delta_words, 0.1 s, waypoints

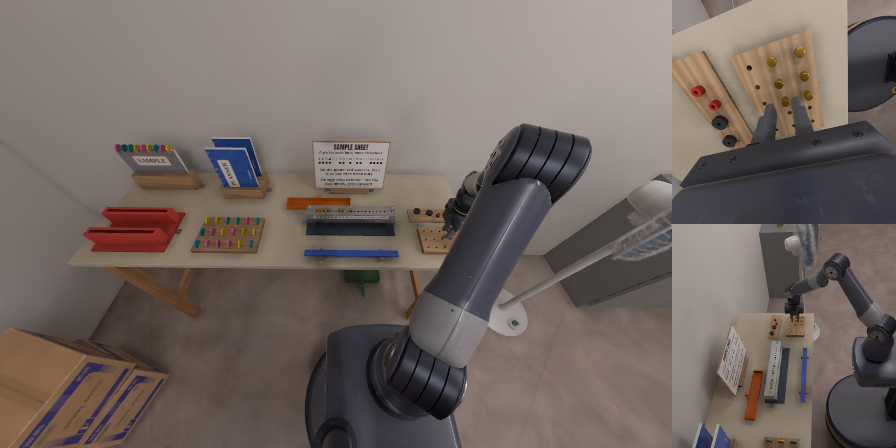R 404 658 477, 0 100 0, -1 0 -100, 24. Base. Head 0 52. Camera 723, 0 79 62, 100 0 0

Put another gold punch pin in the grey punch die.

R down 3 tipaway 0 B500501500 E499500
